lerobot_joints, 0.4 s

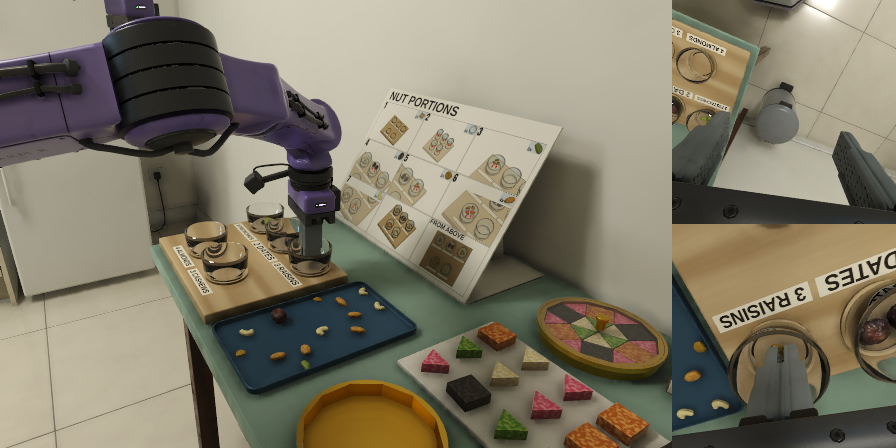R joints 106 35 56 76 86 83 -149, 599 -242 41, 1 0 -100, 37 93 0, 4. L joints 154 13 38 88 3 -95 65, 492 109 303, 0 0 -100, 0 100 0, 94. Torso joints 682. Base. Camera 138 -781 413, 63 66 -41, 73 -68 3
{"right_j1.pos": 106.4, "right_j2.pos": 34.9, "right_j3.pos": 55.7, "right_j4.pos": 75.7, "right_j5.pos": 86.0, "right_j6.pos": 83.0, "right_j7.pos": -148.9, "right_grip.pos": 4, "left_j1.pos": 154.4, "left_j2.pos": 13.5, "left_j3.pos": 37.5, "left_j4.pos": 87.7, "left_j5.pos": 2.9, "left_j6.pos": -95.5, "left_j7.pos": 65.2, "left_grip.pos": 100, "t1.pos": 682.1, "forward.pos": 0.0, "left.pos": 0.0, "turn_left.pos": 0.0}

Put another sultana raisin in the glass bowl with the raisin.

{"right_j1.pos": 106.4, "right_j2.pos": 34.9, "right_j3.pos": 55.7, "right_j4.pos": 75.7, "right_j5.pos": 86.0, "right_j6.pos": 83.0, "right_j7.pos": -149.0, "right_grip.pos": 14, "left_j1.pos": 154.4, "left_j2.pos": 13.5, "left_j3.pos": 37.5, "left_j4.pos": 87.7, "left_j5.pos": 2.9, "left_j6.pos": -95.5, "left_j7.pos": 65.2, "left_grip.pos": 100, "t1.pos": 682.1, "forward.pos": 0.0, "left.pos": 0.0, "turn_left.pos": 0.0}
